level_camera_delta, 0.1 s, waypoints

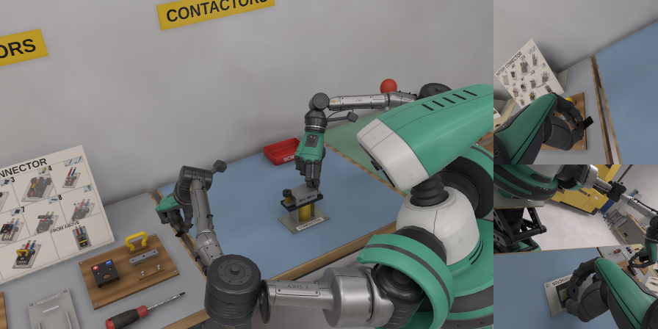R 132 775 1186, 0 100 1, -36 1 -93, 32, tips 14 23 124, 24 70 125, 6 71 125, -10 41 65, -22 40 58. L -240 774 1008, 0 100 0, 77 0 -64, 7, tips 15 -35 124, 24 -59 125, 6 -56 125, -10 -43 56, -22 -42 51. Base. Camera 896, -5 51 86, 100 9 0

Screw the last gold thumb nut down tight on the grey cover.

R499500499500416500499t500500500i500500500m500499500r500500501l501500501 L501500500500500499493t502489497i499507498m500505497r500500500l500500500 B500500500
